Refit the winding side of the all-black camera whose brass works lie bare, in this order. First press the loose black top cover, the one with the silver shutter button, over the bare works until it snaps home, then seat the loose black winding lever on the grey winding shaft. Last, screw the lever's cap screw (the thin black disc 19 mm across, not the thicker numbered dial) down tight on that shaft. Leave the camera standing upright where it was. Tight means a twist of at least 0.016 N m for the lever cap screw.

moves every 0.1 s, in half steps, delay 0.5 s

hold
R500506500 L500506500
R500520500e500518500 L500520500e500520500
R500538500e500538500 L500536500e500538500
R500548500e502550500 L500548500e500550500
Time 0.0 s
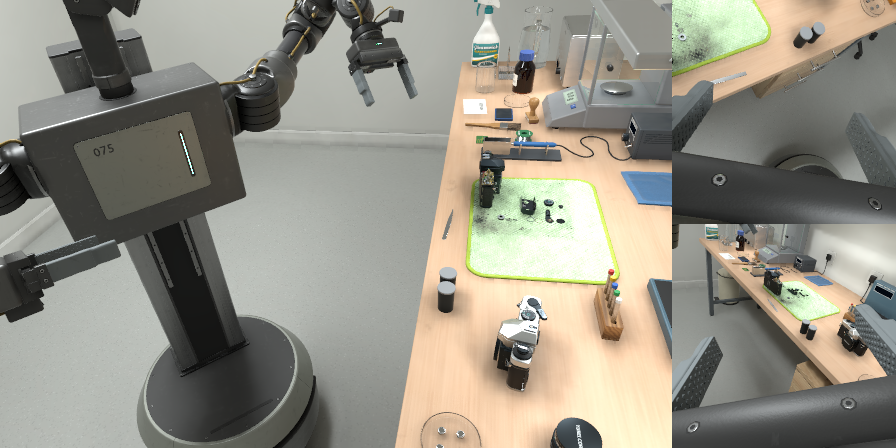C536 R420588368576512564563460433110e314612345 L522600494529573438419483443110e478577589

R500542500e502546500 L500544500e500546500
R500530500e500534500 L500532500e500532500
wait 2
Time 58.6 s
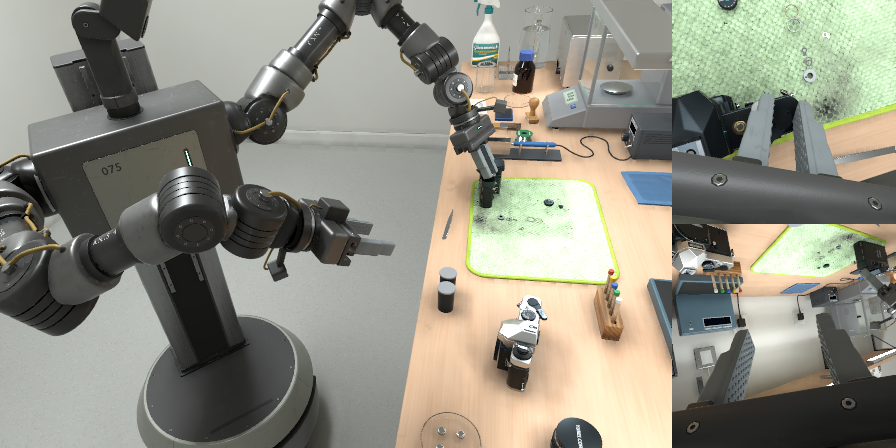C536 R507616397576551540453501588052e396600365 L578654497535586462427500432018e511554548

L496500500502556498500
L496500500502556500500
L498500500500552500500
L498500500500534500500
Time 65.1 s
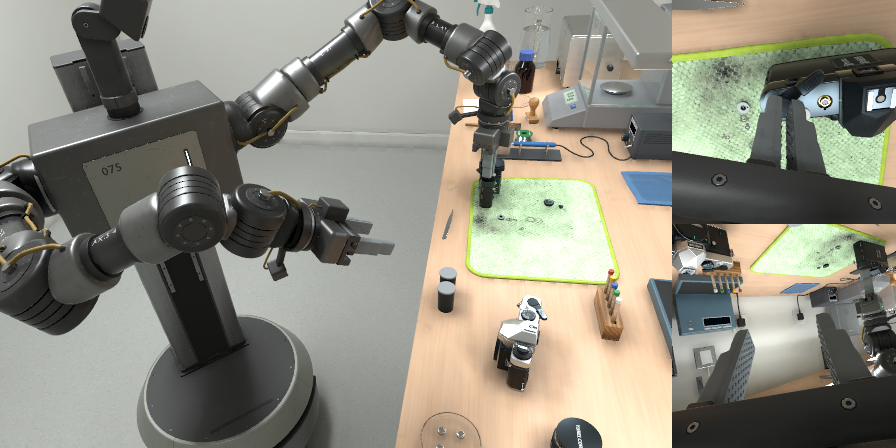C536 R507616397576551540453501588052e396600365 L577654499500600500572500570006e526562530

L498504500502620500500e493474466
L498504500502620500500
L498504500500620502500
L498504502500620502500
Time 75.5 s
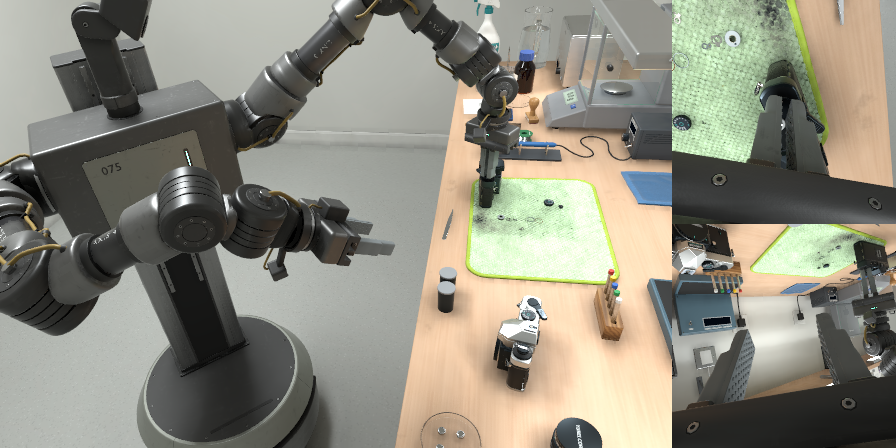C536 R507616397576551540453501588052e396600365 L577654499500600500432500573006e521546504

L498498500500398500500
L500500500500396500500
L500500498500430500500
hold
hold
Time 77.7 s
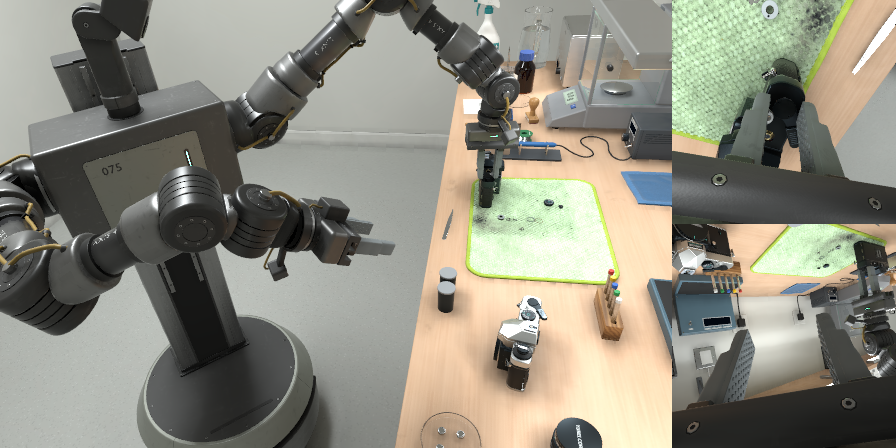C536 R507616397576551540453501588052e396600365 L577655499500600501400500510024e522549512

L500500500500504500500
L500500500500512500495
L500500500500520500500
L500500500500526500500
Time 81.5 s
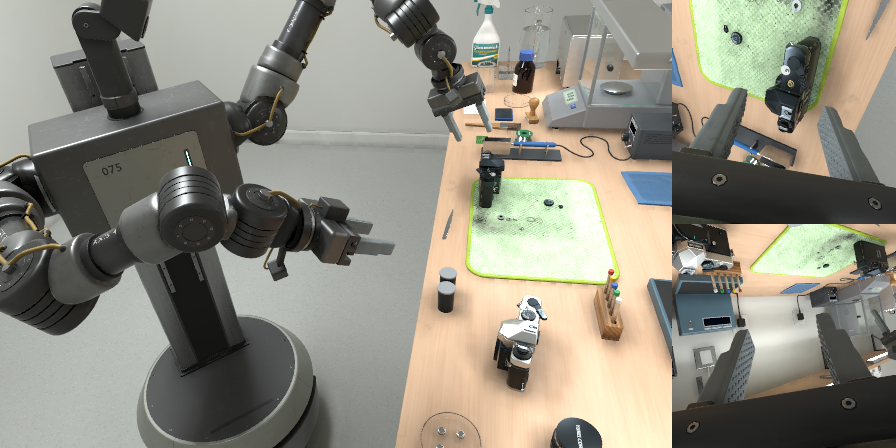C536 R507616397576551540453501588052e396600365 L567627499543590500415540533059e498535538

hold
hold
hold
hold
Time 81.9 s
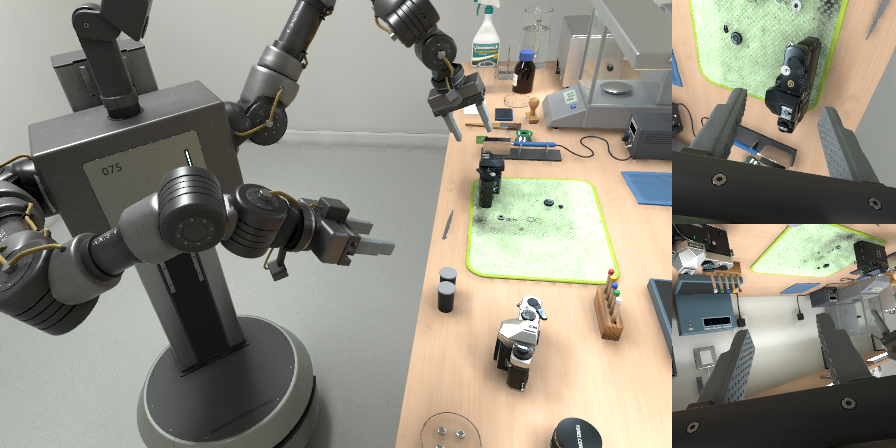C536 R507616397576551540453501588052e396600365 L567627499543590500415540533059e498535538

hold
hold
hold
hold
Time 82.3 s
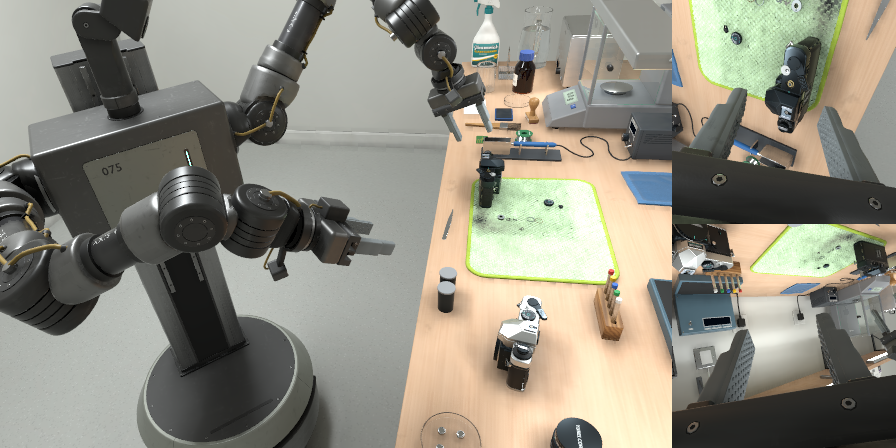C536 R507616397576551540453501588052e396600365 L568627499543590500415540533059e498535538

done
